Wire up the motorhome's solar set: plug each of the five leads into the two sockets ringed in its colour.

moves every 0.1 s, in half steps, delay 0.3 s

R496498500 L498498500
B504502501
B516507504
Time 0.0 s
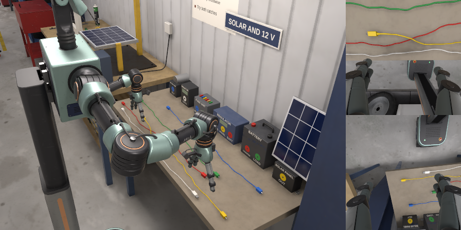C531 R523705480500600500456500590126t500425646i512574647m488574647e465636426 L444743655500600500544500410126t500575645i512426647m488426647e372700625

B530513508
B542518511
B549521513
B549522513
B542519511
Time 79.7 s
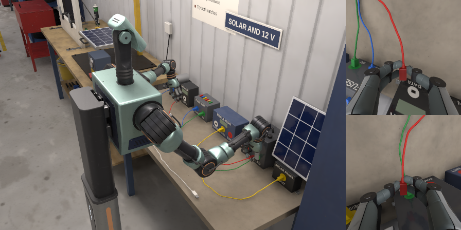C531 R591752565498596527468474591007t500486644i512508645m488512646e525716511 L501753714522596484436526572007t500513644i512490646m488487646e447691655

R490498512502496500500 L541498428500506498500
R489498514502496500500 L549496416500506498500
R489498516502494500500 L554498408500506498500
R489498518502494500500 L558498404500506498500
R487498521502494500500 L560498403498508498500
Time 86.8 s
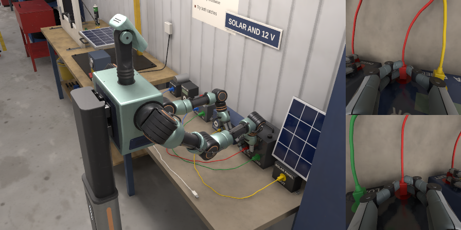C531 R588760591492595531451470582007t500486644i512508645m488512646e528705526 L570760624521595477458530586007t500513644i512491645m488487646e483705606

Rt500497501i500509501m500505500 L498498496t500505500i500492501m500496499
R498498498t500492501i500513501m500509500 L498498498t500509501i500488502m500492500
Rt500491501i500514501m500509500 Lt500510501i500486502m500491500
R498494500t500492501i500509501 L498494498t500508502
R496478498t500497500i500503500m500503500 L496480498t500503500i500496500m500497500
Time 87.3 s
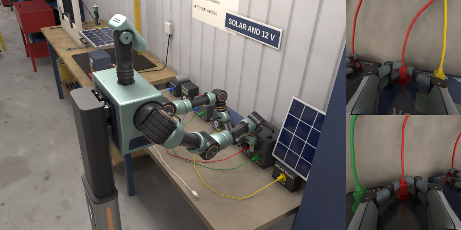C531 R588760591492595530451470582012t500484645i512512646m488515646e528705526 L570760624521595477458530586011t500515644i512489645m488485646e483705606

R492460492 L490462496
R491446472496500498500t500501500 L474446503504498502500t500499500i500501500m500501500
R492442452490502494500 L458442512508498506500
R497460430486502491500 L443458528514498507500
R505484420482500491500 L434482541518496511500
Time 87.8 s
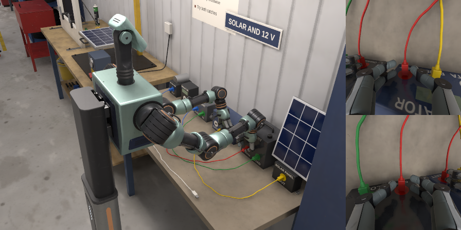C531 R588755590492595530451470582028t500476645i512522646m488522646e527705525 L569755624521595477458530586029t500523645i512477646m488478646e483706605

R509496426482500491500 L441494538518496511500
R506498446488502492500 L459498528512498508500
R501500470492502496500 L477500515506498504500
hold
L498498500
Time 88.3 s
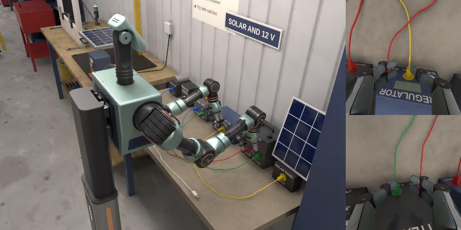C531 R589748571501599517450486585028t500477645i512522646m488522646e523712521 L554748632515599491454515587027t500523645i512478646m488479646e477712604

hold
hold
hold
B499502500
B495510500
L496498500 B490521500
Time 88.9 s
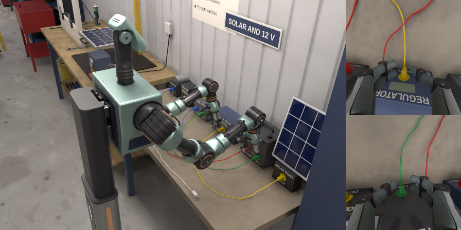C531 R589748569502599514450488586028t500477645i512522646m488522646e523713520 L553748634514599493453513587027t500523645i512478646m488479646e476713604

R492494502 B485532500
B481541500
B477549500
B474554500
B473556500
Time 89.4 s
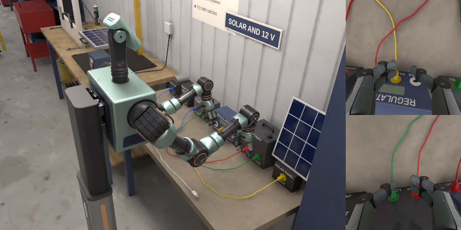C531 R580748575501599515450488586028t500477645i512522646m488522646e515713525 L544748640514599493453512587027t500523645i512478646m488479646e469713609

B472558501
B472557500
B474554500
B477549500
B480542501
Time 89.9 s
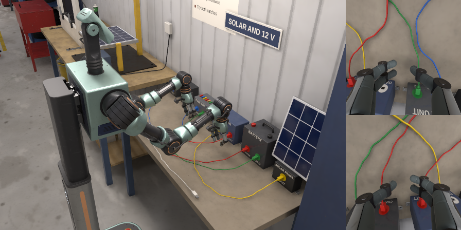C531 R552748595502599515450488586028t500477645i512522646m488522646e489713544 L516748660514599493453513587027t500523645i512478646m488479646e442713628

B484534500
B489523500
B494513500
hold
hold
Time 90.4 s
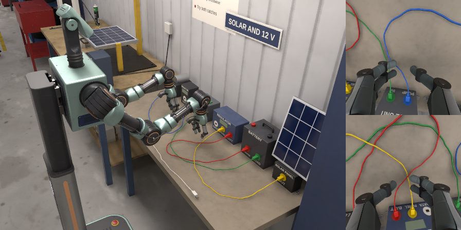C531 R530747611502599514450489586028t500477645i512522646m488522646e466713560 L494748676514599493453513587027t500523645i512478646m488479646e419713644

hold
hold
hold
R491498486500508500500 L480498507500492500500
R493500466498518500500 L467500513500484500500
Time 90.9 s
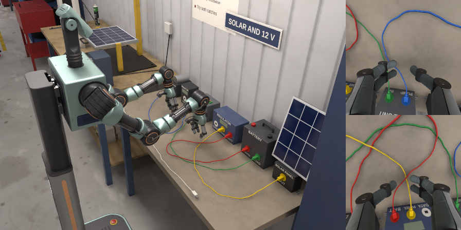C531 R530748611501599515450488586028t500477645i512522646m488522646e464713562 L493748676514599493453513587027t500523645i512478646m488479646e416713646

R494502450498524500500 L455502518502476500500
R492504440500530498500 L447504520502470502500
R489506434500534498500 L437506527502466502500
R487504434500534498500 L435504527502464500500
R489504434500536498500 L435504527502464498500
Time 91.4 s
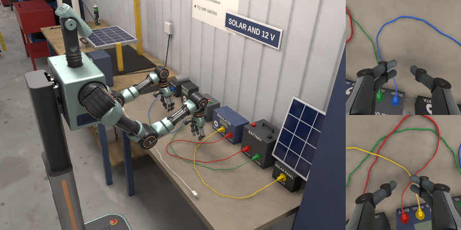C531 R528748604504599513463489592028t500477645i512522646m488522646e462716559 L485749680514599496441512580027t500523645i512478646m488479646e412716647

R489504432500536498500 L433506529502464498500
R489504430500536498500 L435506529502466498500
R489504430500536498500 L435504529502464500500
R489504432500534498500 L435504527500464500500
R489506434500534500500 L435506527500466500500
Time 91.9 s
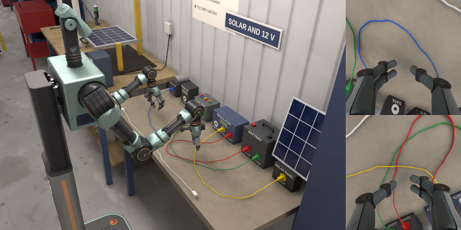C531 R526750585510599511495489599028t500477645i512522646m488522646e456724545 L468750688516599503418512556027t500523645i512478646m488479646e397724650

R489506434500536502500 L435506529500466502500
R491504434498536502500 L437504529498464502500
R491504432498534502500 L437504529498464502500
R489504432498534504500 L435506529498464504500
R489504434498536506500 L437506527496466506500
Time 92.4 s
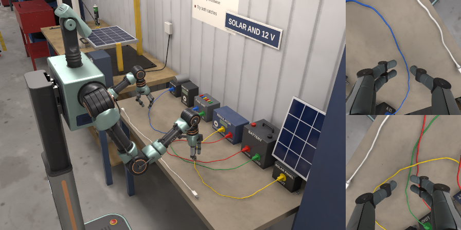C531 R523752567514599507529489595028t500477645i512522646m488522646e454728527 L451752696514599508404511526027t500523645i512478646m488479646e380727658

R491504432496536506500 L437504527496466506500
R491504434496534504500 L437504529498466506500
R491506434496536504500 L437504529498464506500
R489504434496536506500 L437504529498464506500
R491504434496534506500 L437504529498466506500
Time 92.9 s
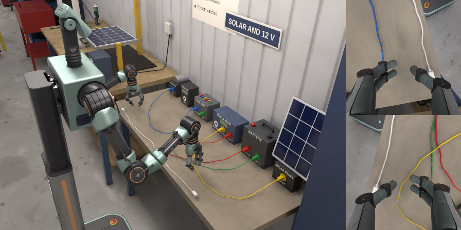C531 R521753549511599500559493581028t500477645i512522646m488522646e454725507 L434754704506599509400507493027t500523645i512478646m488479646e362723670

R491504434496534504500 L439506528498468506500
R492504442496530502500 L445504524498470504500
R492502454496524502500 L455502518500476502500
R495502466498518502500 L469502513500482502500
R497500482500510500500 L482500507
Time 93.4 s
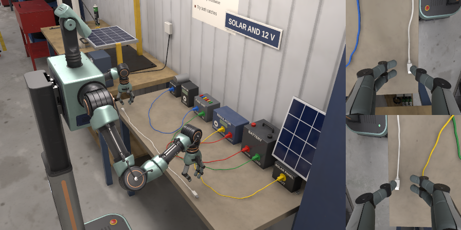C531 R518755531506600494582499558028t500477645i512522646m488522646e455716487 L417756712498600508408501462027t500523645i512478646m488479646e346713681

hold
hold
R498498498
hold
R498500498 L498500500
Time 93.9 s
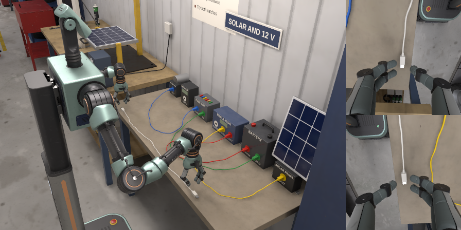C531 R518756526504600492588500548028t500477645i512522646m488522646e455710479 L411756714496600507412500452027t500523645i512478646m488479646e338705685

R500514498 L500514498
R502530496 L502530498
R502542496 L502540498
R500546498500498500500 L502544496
R498542498 L500542496
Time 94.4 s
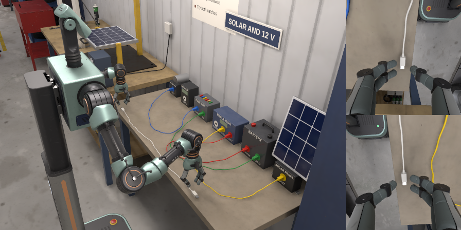C531 R518758525504600492588500548028t500477645i512522646m488522646e455710479 L412758714496600507412500452027t500523645i512478646m488479646e339707685

R500534498t500504500i500496500m500497500 L498534498t500496500i500504500m500503500
R498528498t500505500m500496500 L498526500t500495500i500505500m500504500
R498518498i500496500 L500516500t500495500
R498508498t500505500i500496500m500496500 Lt500495500i500505500m500504500
Rt500505500m500496500 Lt500495500i500504500m500504500
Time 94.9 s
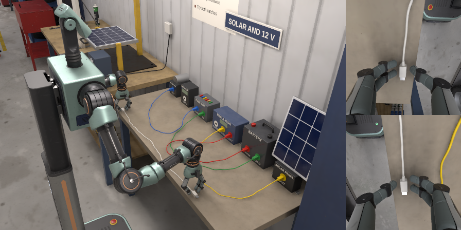C531 R518769525504600492587500549025t500479645i512520646m488521646e451716483 L412769714496600507412500452024t500521646i512480647m488480646e342714678

Rm500496500 Lt500495500m500504500
Rt500505500i500496500m500496500 Lt500495500i500504500m500504500
Rt500502500m500499500 Lt500500499i500504501m500499500
Rt500499500i500496501m500501500 Lt500501500
Rt500499500i500497501 Li500504501
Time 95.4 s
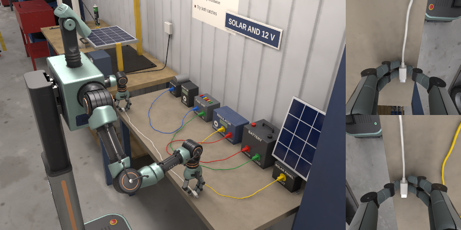C531 R518770525505600493587499549014t500485645i512517646m488516646e450716484 L412770714496600508412500452013t500515646i512485646m488484647e342715677

Ri500496501 Li500505500
Ri500496501 Lt500499500i500499500
Ri500496500 Lt500489495i500506497m500508497
Ri500495500 Lt500480490i500513494m500515494
Rt500506498i500497499m500496499 Lt500474486i500520491m500520492
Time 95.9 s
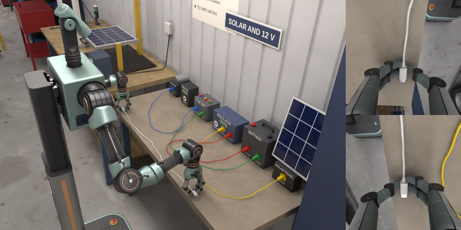C531 R519770525505600493587499549013t500485646i512512646m488517647e450716484 L413770714497600508412501452012t500516646i512489647m488483646e342715677

Rt500515493i500490496m500489496 L496502498t500476487i500519491
Rt500524487i500483492m500482492
R496502498t500525486i500481491m500480491 L496498498
R494488500498498502500t500524487 L498486496500502500500
R494470502500494500500m500481492 L500468492500506500500
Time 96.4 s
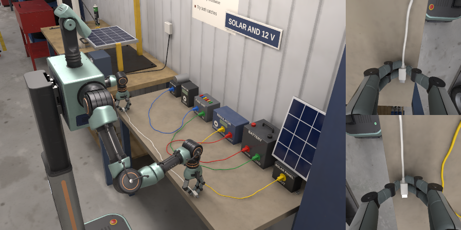C531 R519770525505600493587499549009t500487645i512511646m488515646e450716484 L412771714496600508412501452007t500512644i512490645m488485646e342715677

R496446510500488500500 L508444492500512500500
R501432518500482500500 L518430493500518500500
R519432531500474500500 L536434501500526500500
R538442545502468500500 L556444510500532500500
R554466554502466500500 L573466519498534500500
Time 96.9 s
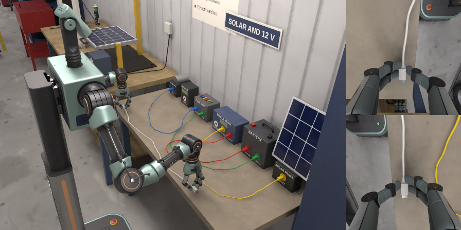C531 R518762527505600493584500555007t500488644i512510646m488515646e452715483 L414762713497600508409501458007t500512644i512490645m488485646e341712680

R564486557502466500500 L581486527498536498500
R567494561502464500500 L583494529500536498500
R564496559500464498500 L581496529502536498500
R558498556500464498500 L577498523502536498500
R552498556502464498500 L573498517500536498500
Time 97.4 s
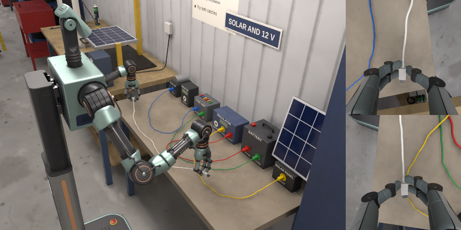C531 R532752540506600496563499577007t500488644i512510646m488515646e462718499 L432752718500600507401501488007t500512644i512490645m488485646e361717679

R542498554502464498500 L566496509500536498500
R532498555502464498500 L560496502502536498500
R520498553502466498500 L552498494502536498500
R510498550502466498500 L546498488500536500500
R502496550502464498500 L541498480500534498500
